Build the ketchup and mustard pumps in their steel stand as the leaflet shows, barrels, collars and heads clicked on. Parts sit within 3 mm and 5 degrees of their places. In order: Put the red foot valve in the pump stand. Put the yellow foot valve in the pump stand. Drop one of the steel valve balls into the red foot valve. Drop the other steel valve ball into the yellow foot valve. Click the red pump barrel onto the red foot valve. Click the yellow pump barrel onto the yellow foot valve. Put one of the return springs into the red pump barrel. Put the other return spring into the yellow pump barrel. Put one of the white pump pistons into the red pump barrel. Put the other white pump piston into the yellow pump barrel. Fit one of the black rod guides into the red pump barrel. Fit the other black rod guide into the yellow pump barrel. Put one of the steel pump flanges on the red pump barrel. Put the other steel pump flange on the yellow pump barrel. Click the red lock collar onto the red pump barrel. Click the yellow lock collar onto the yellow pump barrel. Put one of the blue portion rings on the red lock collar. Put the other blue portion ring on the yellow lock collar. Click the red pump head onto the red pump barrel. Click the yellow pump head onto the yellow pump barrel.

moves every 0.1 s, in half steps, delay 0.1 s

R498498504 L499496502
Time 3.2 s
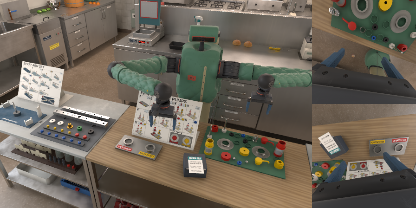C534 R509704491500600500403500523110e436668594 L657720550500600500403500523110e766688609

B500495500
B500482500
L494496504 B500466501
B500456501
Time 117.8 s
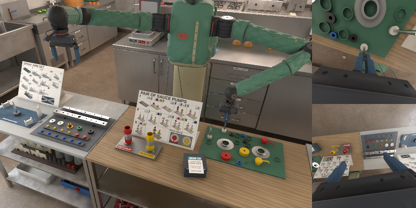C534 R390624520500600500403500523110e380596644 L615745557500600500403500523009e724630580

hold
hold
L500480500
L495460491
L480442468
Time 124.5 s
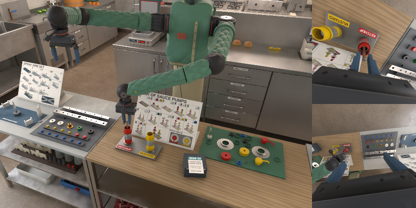C534 R390624520500600500403500523110e380596644 L457725526500600500403500523021e579632540

hold
L504476502
L506456500
L522436498500506500500e504476495
L543430496500512500504e528466490
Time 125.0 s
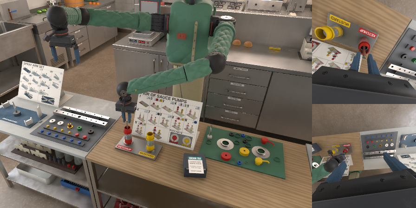C534 R390624520500600500403500523110e380596644 L457721526500600500403500523021e580629540

L573440491500520500500e554470483
L596464487500526500500
L610492484500530500500
Re509506478 L613504481501532498500e588508486
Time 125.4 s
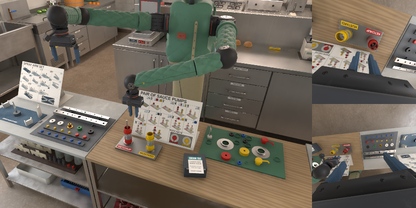C534 R390624520500600500403500523110e380595644 L471710524500600499407500536025e594621535

L617514483501534498500e591506489
L614514484501534498500e587508492
L614514484500532500500e592510496
L614516484500532500500e591514500
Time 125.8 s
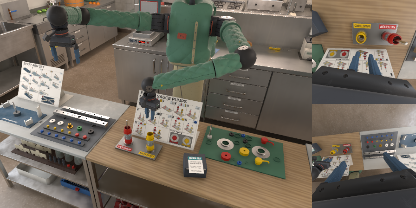C534 R390624520500600500403500523110e380596644 L494712520500600499418500557025e616620533

L617512483500532500500e587510503
L616516485501532498500e586510507
L615516482501532498500e587510509
L613514481501532498500e584510512
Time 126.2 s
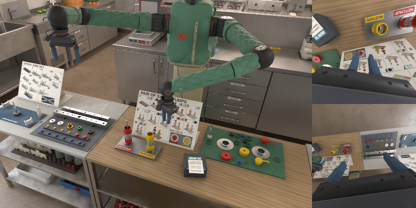C534 R390624520500600500403500523110e380596645 L518716517500600499434500575025e638620534

L614514484500532500500e588510518
L616516486500532500500e585508519
L617516487500534500500
L615516488501532498500
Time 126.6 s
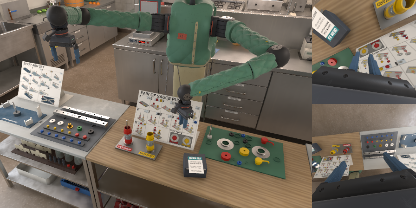C534 R390624520500600500403500523110e380596645 L542720513500600499453500588025e659620538

L616514491501532498500e579506528
L616516495500532500500e576502531
L617516500500532500500
L613516509500532500500
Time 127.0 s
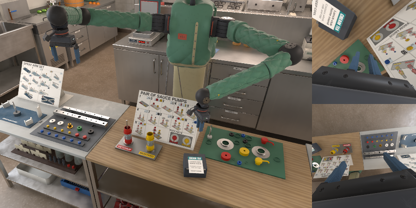C534 R390624520500600500403500523110e380596644 L565723511500600500475500597025e679620546

L600516530500532500500
L583516555500530500500e562508538
L554518585501530498500e543502526
L525516603501532498500
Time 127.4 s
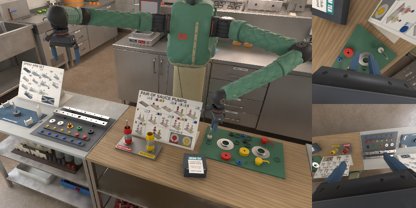C534 R390624520500600500403500523110e380596645 L586727517499600500498500600025e697621556

L505518605501532498500
L494518590500526500500
L492522562500516500500
L497520533500508500500
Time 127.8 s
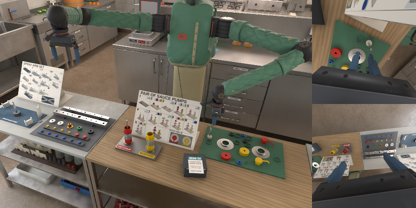C534 R390624520500600500403500523110e381596644 L588731537500600499520500598025e701623559

L500510511e487504490
L503504503e490498492
hold
hold
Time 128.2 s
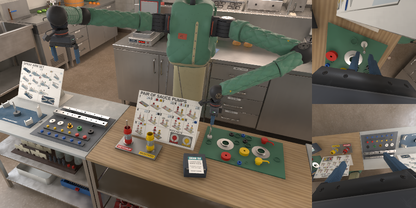C534 R390624520500600500403500523110e381596644 L588734541500600499523501597025e700624559

hold
hold
hold
L500500500
hold
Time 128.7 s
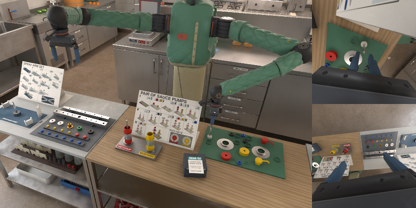C534 R390624520500600500403500523110e381596644 L588734541500600500523500597025e700624559

hold
hold
L501510503
L501524503
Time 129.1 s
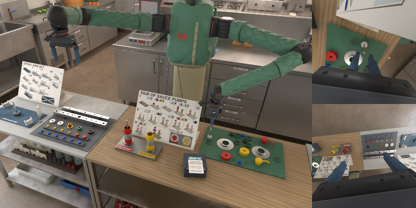C534 R390624520500600500403500523110e381596644 L587735541500600500523500597025e700624558

L501538503
L501542503
L502534501
L504522502
